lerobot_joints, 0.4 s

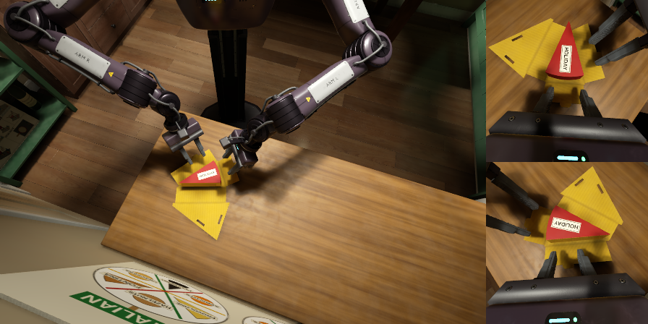R joints 59 58 -83 118 -49 -33 -80, 461 -133 59, 41 25 -88, 53 -85 0, 40. L joints 61 30 -77 92 -59 -14 -117, 494 -24 59, 12 -47 -87, -97 -25 0, 51. Torso joints 764. Base. Camera 767 -8 750, -37 4 -93, 7 100 2
{"right_j1.pos": 59.3, "right_j2.pos": 58.1, "right_j3.pos": -83.3, "right_j4.pos": 118.5, "right_j5.pos": -48.7, "right_j6.pos": -32.5, "right_j7.pos": -79.7, "right_grip.pos": 36, "left_j1.pos": 61.3, "left_j2.pos": 29.7, "left_j3.pos": -77.2, "left_j4.pos": 91.8, "left_j5.pos": -59.5, "left_j6.pos": -14.2, "left_j7.pos": -116.7, "left_grip.pos": 46, "t1.pos": 764.0, "forward.pos": 0.0, "left.pos": 0.0, "turn_left.pos": 0.0}

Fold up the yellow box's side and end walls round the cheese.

{"right_j1.pos": 60.6, "right_j2.pos": 59.2, "right_j3.pos": -82.2, "right_j4.pos": 118.5, "right_j5.pos": -48.6, "right_j6.pos": -28.2, "right_j7.pos": -83.5, "right_grip.pos": 0, "left_j1.pos": 58.1, "left_j2.pos": 34.4, "left_j3.pos": -75.1, "left_j4.pos": 102.3, "left_j5.pos": -55.6, "left_j6.pos": -23.6, "left_j7.pos": -105.1, "left_grip.pos": 64, "t1.pos": 763.9, "forward.pos": -0.1, "left.pos": 0.1, "turn_left.pos": 0.0}
